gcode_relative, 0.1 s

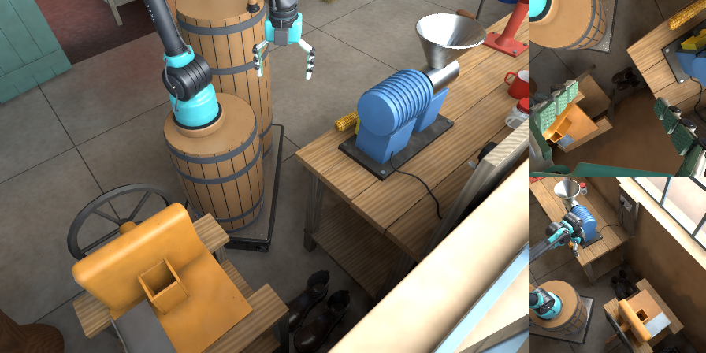R 396 312 1081, -2 0 -100, 4 100 0, 116. Camera 1171 380 1621, -62 -12 -78, -12 99 -6

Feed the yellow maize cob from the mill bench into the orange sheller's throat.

G91 G1 X-12.5 Y9.2 Z-9.6 A0.4 B1.5 C-3.7 S103.0
